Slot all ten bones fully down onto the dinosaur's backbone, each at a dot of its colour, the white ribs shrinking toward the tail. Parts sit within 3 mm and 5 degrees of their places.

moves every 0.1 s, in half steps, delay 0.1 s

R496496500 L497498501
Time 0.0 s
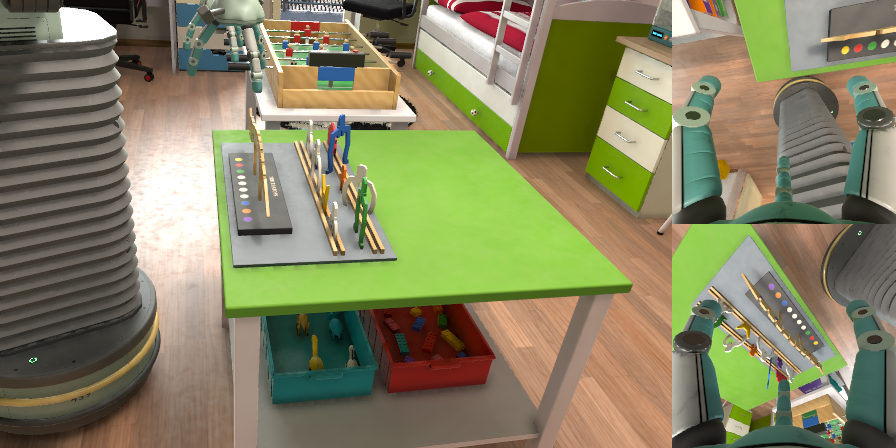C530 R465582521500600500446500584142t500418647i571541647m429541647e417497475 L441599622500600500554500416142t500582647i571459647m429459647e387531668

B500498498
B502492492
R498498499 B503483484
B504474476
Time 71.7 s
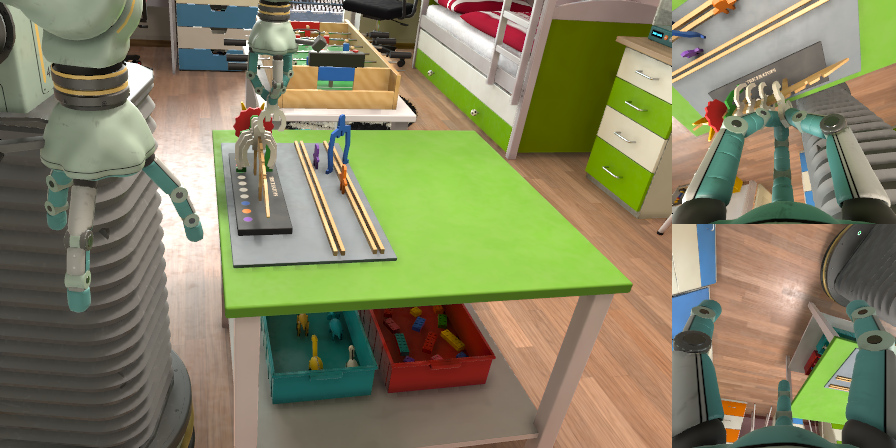C530 R454582371500600500503500600142t500418647i571541647m429541647e389497360 L479597535500600500529500404001t500509645i506494643m495494644e452529600

L478494517
hold
L497498503501502503500
hold
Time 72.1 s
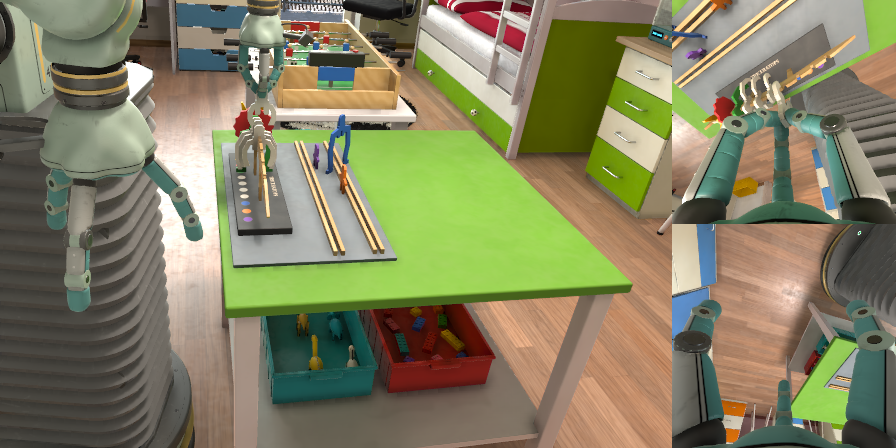C530 R454582371500600500503500600142t500418647i571541647m429541647e389497360 L474596538501600500520500402001t500509645i506494643m495494644e448529604

hold
hold
L497510501498498499500
L497524501
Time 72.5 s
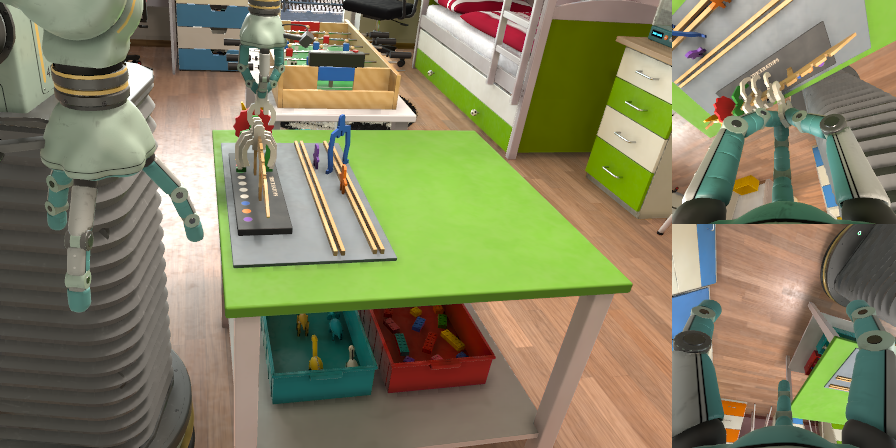C530 R454582371500600500503500600142t500418647i571541647m429541647e389497360 L474596539499600500519500402001t500509645i506494643m495494644e448528603

L498552499497498501500
L500572500497498503500
L500574500
L499562502e510532498
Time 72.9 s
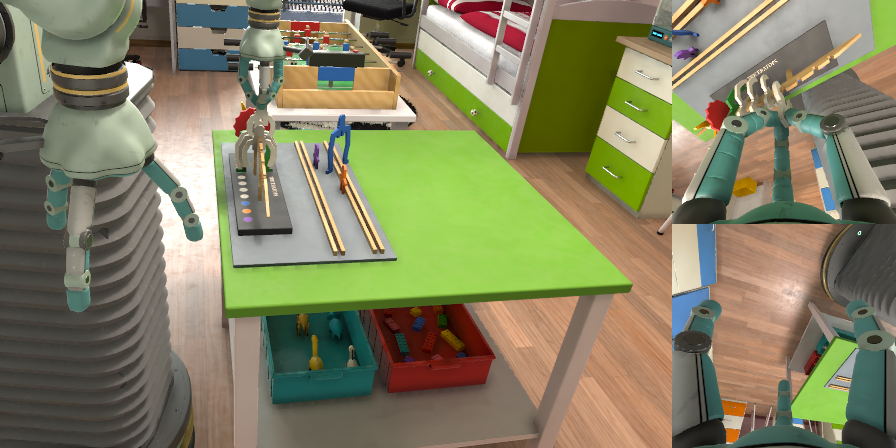C530 R454582371500600500503500600142t500418647i571541647m429541647e389497360 L474602538499600499520499402001t500509645i506494643m495494644e450534604

L497550501
L497542501
L497538501
L497540501
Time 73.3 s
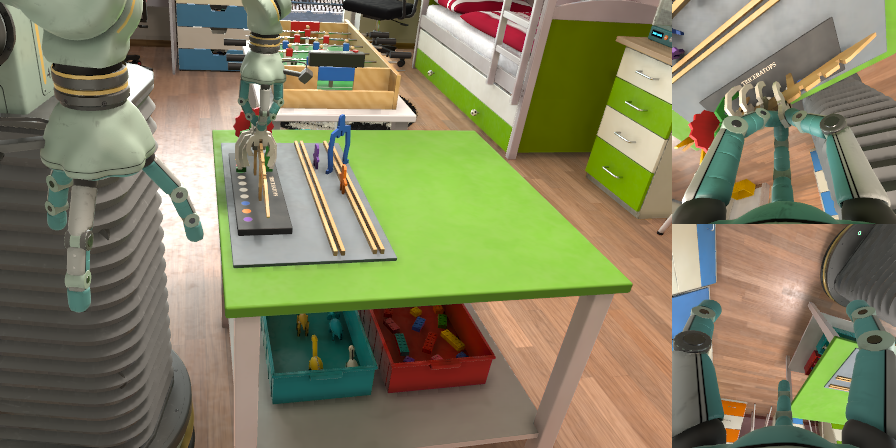C530 R454582371500600500503500600142t500418647i571541647m429541647e389497360 L474614538498600498521499402001t500509645i505493643m496493643e451539603

L499538502
L499534502
L499524502
hold
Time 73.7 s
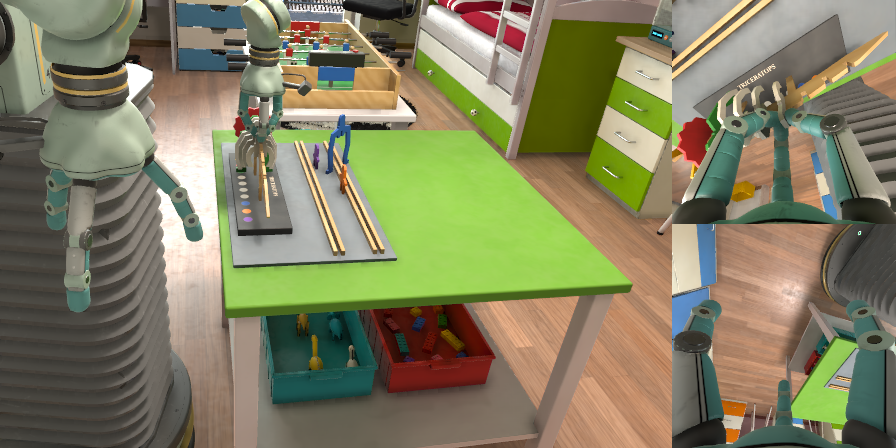C530 R454582371500600500503500600142t500418647i571541647m429541647e389497360 L474620538498600498521499402001t500509645i505493643m496493643e452542603

hold
hold
L498504506t500478486i478516481m523517479
L497496507t500492496i492506495m509507494
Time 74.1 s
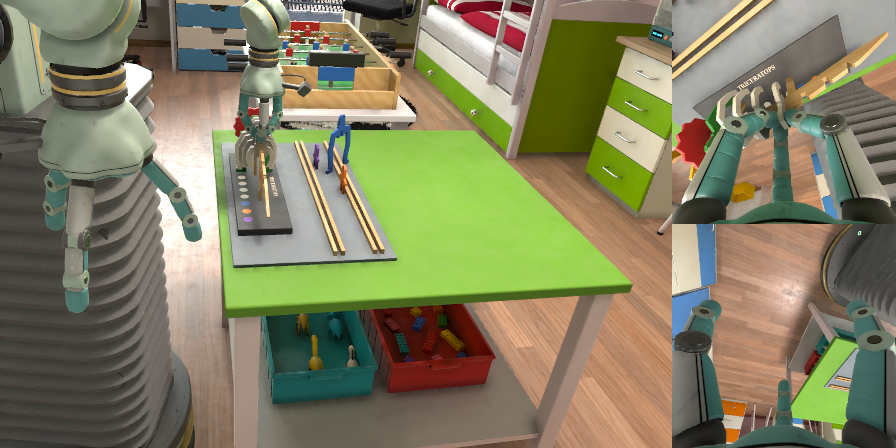C530 R454582371500600500503500600142t500418647i571541647m429541647e389497360 L474620538499600498521498402001t500508645i505493643m496493643e452542603

L497494507t500501500i501500500m499500500
L497496507500498500500t500502500i501499500m499499500
L497496507t500502499i502498500m498498500
L496492505t500502499i503498500m497498500
